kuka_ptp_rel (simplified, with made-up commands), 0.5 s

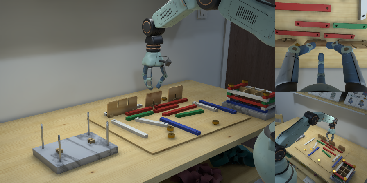R joints 5 57 57 0 61 -65, 652 -59 111, 0 0 -100, 51 86 0, 32, tips 0 -25 147, 22 12 147, -20 12 146. Torso joints 308. Base. Camera -398 964 514, 72 -64 -28, -66 -75 1

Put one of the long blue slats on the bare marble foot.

PTP_REL {A1 1.70, A2 -3.43, A3 4.57, A4 0.17, A5 -1.14, A6 -4.29}
GRIP(33.7)
